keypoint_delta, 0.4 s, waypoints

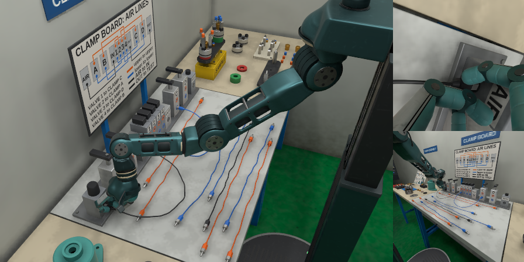R -270 935 730, -48 87 -8, -77 -38 51, 22, tips 0 28 102, 12 7 137, -14 8 136. Base. Camera 973, 0 64 77, 100 0 0

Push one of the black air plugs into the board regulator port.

R507500498488494508510505493t500501502i492495495m509495494 B500500499
